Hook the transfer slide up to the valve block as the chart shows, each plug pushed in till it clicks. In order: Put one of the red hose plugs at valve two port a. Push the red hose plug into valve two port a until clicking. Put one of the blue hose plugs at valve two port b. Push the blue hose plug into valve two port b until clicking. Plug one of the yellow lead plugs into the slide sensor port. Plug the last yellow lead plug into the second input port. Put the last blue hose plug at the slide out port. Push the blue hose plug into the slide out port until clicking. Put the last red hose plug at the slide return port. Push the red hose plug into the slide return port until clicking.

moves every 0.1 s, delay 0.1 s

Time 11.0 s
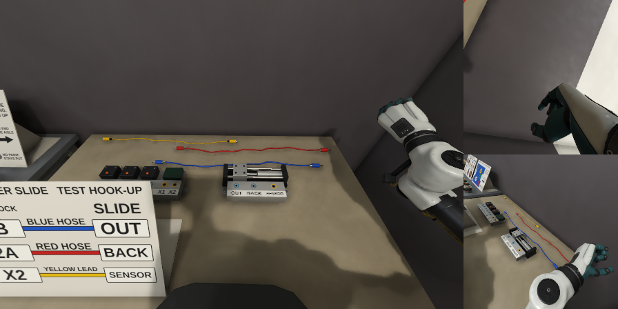C545 R625568359572509569436470571016t515525624i515568625m506544574r490541566l479539560e620588234 E501541

R533509499499513515500
R531510498499513516500
R530511497499513516500
R527512497498513516500
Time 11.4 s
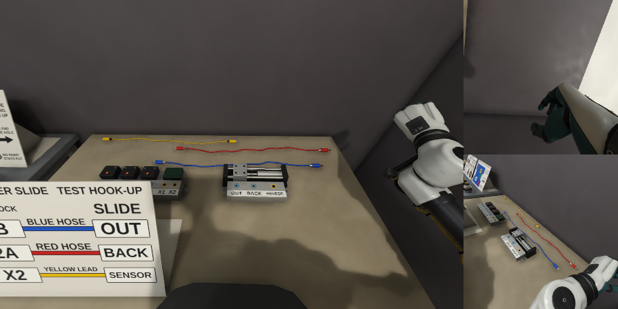C545 R637573359579524557455460580016t515525624i515568625m506544574r490541566l479539560e618591236 E501541

R525512497498512516500
R522514498498511517500
R520515498498511517500
R516515499497510517500
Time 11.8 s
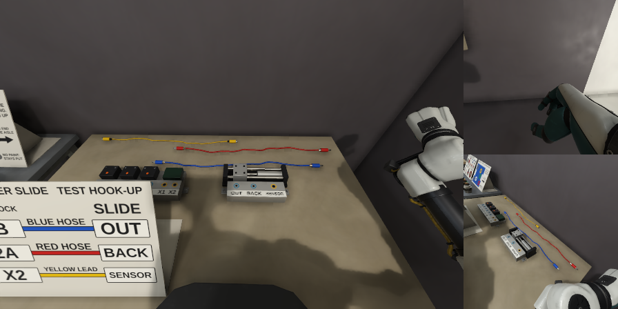C545 R648580357578546542481454587016t515525624i515568625m506544574r490541566l479539560e614596241 E501541

R513515499497509517500
R508514500497507516500
R504512501497506514500
R501507501498504510500
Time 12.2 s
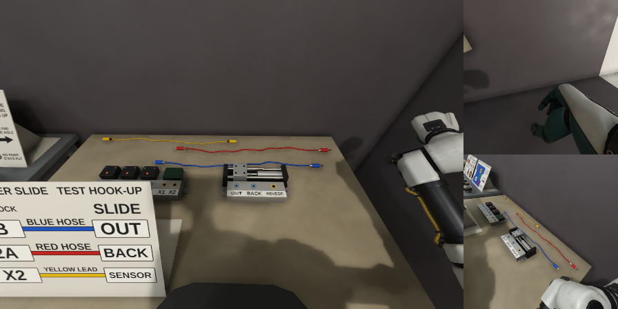C545 R652587357570564531500456590016t515525624i515568625m506544574r490541566l479539560e611598247 E501541

R499502500
hold
hold
hold
hold
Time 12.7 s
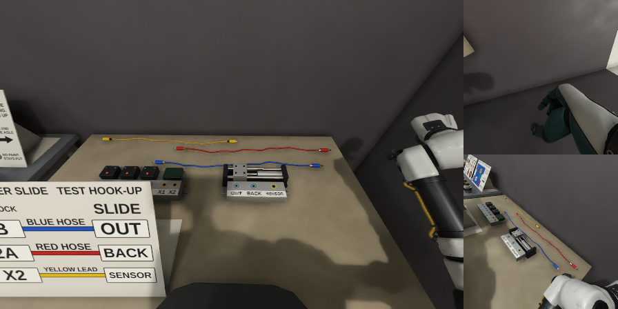C545 R652589357568567530503457590016t515525624i515568625m506544574r490541566l479539560e611599249 E501541

hold
R498496499
R498495498
hold
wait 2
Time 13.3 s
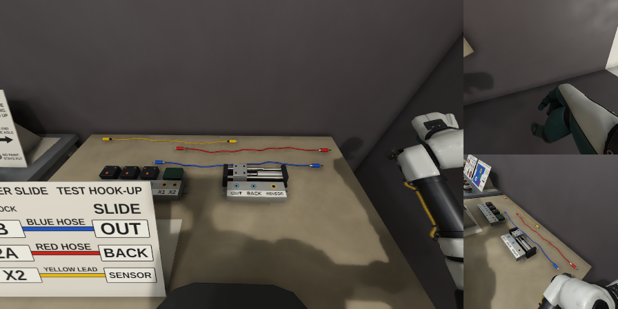C545 R652588357568567530503457590016t515525624i515568625m506544574r490541566l479539560e611598248 E501541

hold
B499503506
B495510520
B491519537
B487527552
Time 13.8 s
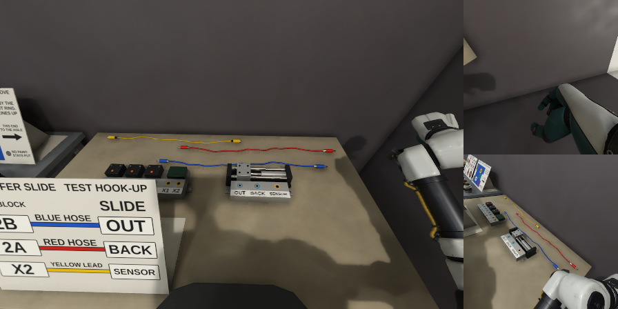C545 R651589357567568530503457590016t515525624i515568625m506544574r490541566l479539560e609598248 E501541

B484533563
B481536571
B481537573
B481536572
